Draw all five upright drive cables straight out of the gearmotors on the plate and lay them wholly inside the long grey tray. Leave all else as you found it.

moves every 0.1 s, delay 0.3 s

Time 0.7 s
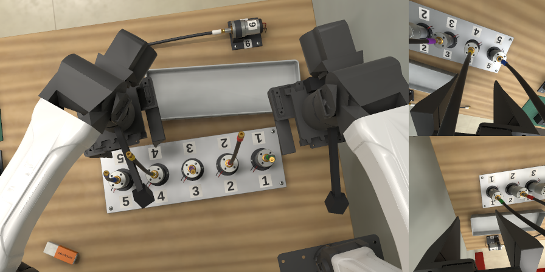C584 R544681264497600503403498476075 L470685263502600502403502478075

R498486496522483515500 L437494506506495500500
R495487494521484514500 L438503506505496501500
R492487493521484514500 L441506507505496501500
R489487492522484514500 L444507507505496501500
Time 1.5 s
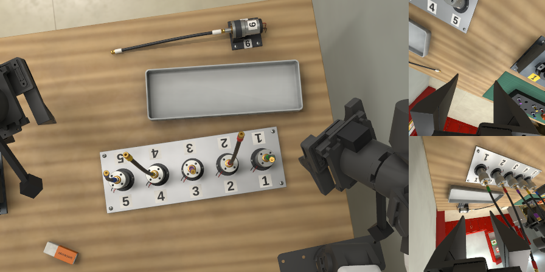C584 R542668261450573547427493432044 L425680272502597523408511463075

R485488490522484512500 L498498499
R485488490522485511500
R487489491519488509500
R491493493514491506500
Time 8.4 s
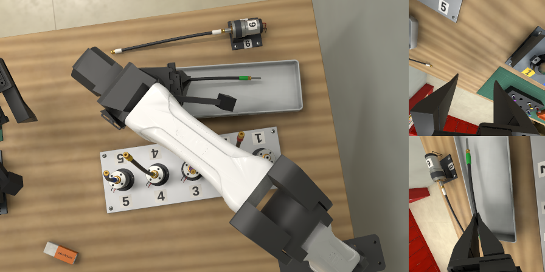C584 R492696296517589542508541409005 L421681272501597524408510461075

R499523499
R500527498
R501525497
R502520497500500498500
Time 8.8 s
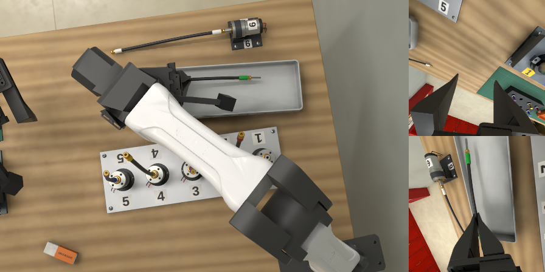C584 R491698296517589542508542409005 L421681272501597524408510461075

R502515497500500498510
R502509498500500498509
hold
hold
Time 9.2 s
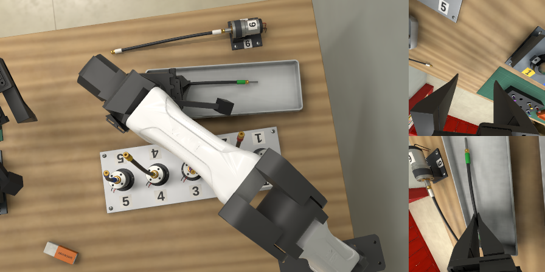C584 R491706296517589542508542409005 L421681272501597524408510461075

hold
hold
R501496499
R501484498499500499500
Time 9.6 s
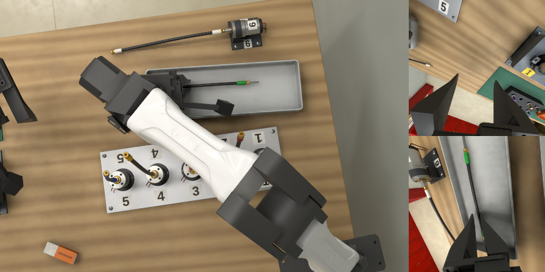C584 R491706296517589542508542409014 L421681272501597524408510461075

R503465497498501505500
R505449496497502514530
R512442495495504523500
R520448495494505528500
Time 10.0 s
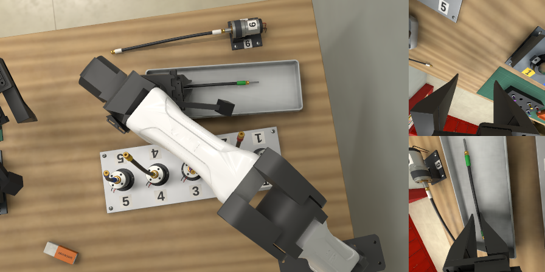C584 R492705295519589541509540409014 L421681272501597524408510461075

R529464494492505529500
R532479492492504528500
R532487489492503528500
R531489486494503529500
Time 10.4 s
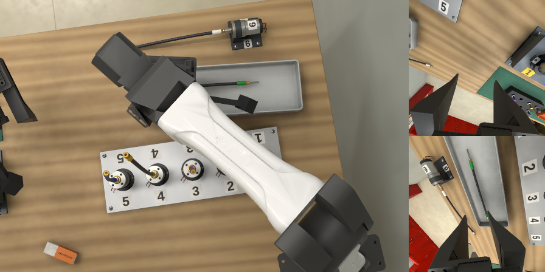C584 R496687294496594535494534406044 L421681272501597524408510461075

R530488483496503530500
R529488479498504531500
R525488473499504530500
R520489467499503530500
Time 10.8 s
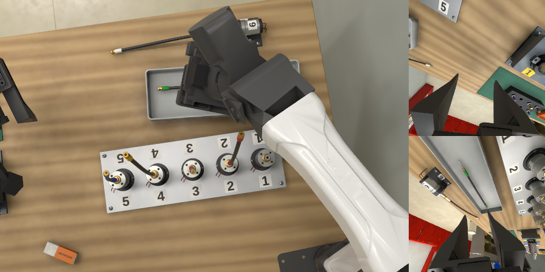C584 R510680289458587526476518404044 L421681272501597524408510461075

R514489460500503531500
R508489455500502530500
R501489452500501529500
R497490453500499527500
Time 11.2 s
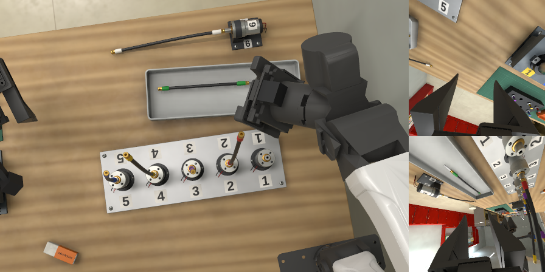C584 R520675279428563529466505406044 L421681272501597524408510461075

R495493462500498521500
R496496475500498513500
R497499487499499507500
R499501494
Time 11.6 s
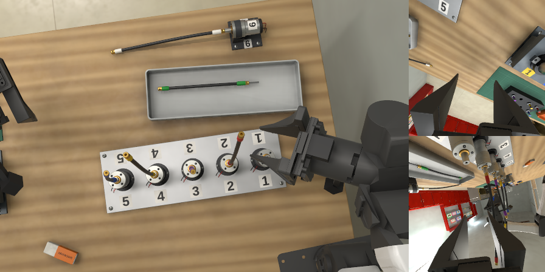C584 R520670261410531530466493406044 L421681272501597524408510461075

hold
hold
R493504501
R486506504500501501500
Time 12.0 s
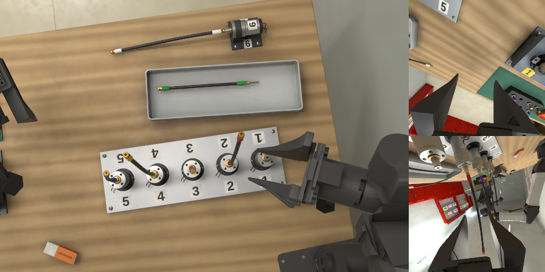C584 R519669256407524529468490406044 L421681272501597524408510461075

R482508505499501501500
R481507505499501501500
R485506504
R489506503499501500462
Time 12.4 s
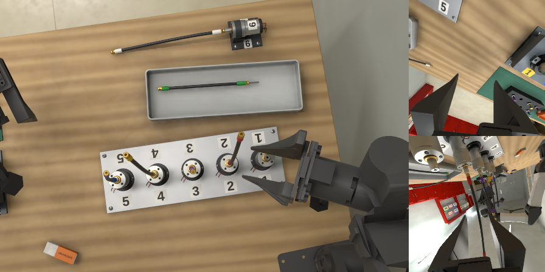C584 R514671258407523530467490406044 L421681272501597524408510461075

R493505502
hold
hold
R499504500499500500497
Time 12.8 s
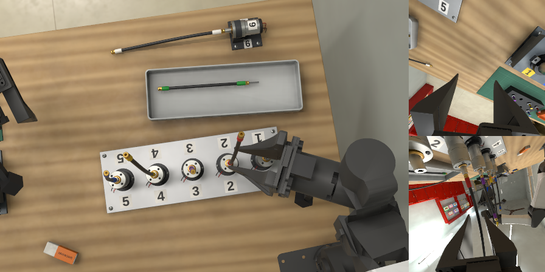C584 R510672259407523530467490406006 L421681272501597524408510461075

hold
hold
R500504499499500499505
R500503499
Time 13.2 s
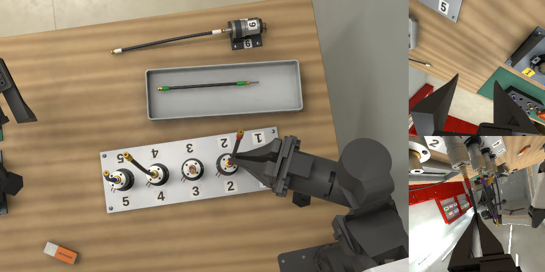C584 R509672259407522530467489406004 L421681272501597524408510461075

R499498499
R499492500
R500483500
R500473501
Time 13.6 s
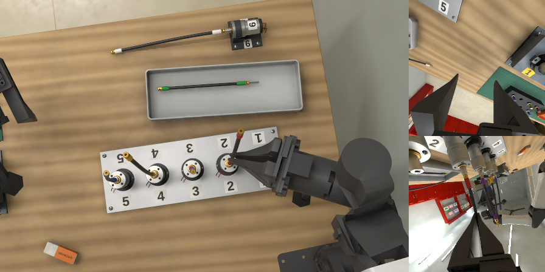C584 R509672259407523530467490406005 L421681272501597524408510461075

R500463503
R498456504
R498457504
R498469502
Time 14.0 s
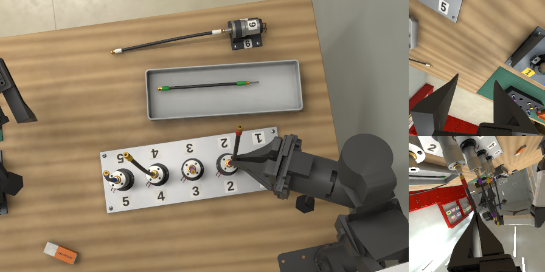C584 R510669258409528530465484408005 L421681272501597524408510461075

R499485500
hold
hold
hold
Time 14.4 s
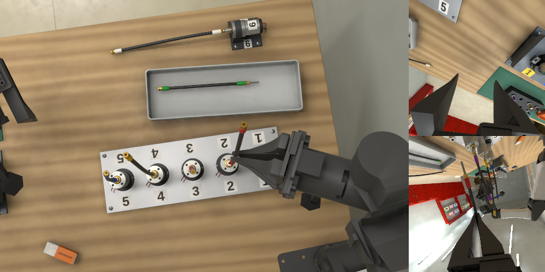C584 R510658260408524531466489407005 L421681272501597524408510461075

hold
hold
R499496505501499496500
R498498512502499490500
